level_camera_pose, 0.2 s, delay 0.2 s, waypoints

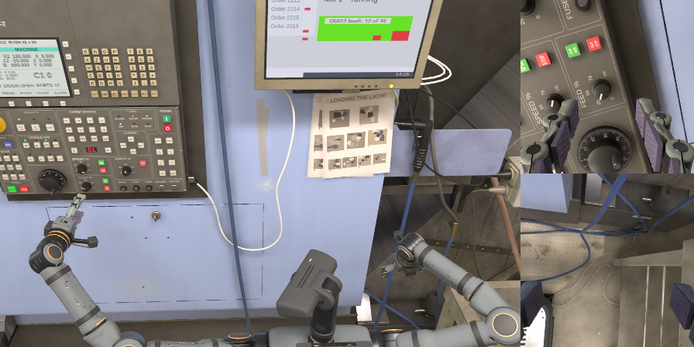R 492 1173 1186, 13 90 42, 98 -18 9, 106. L -531 883 1157, 5 3 100, -26 96 -1, 53. Camera 2133, 1 55 84, 100 -1 0
R623793546513590542598482509106 L367721539505503600474596499053

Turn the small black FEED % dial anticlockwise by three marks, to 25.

done
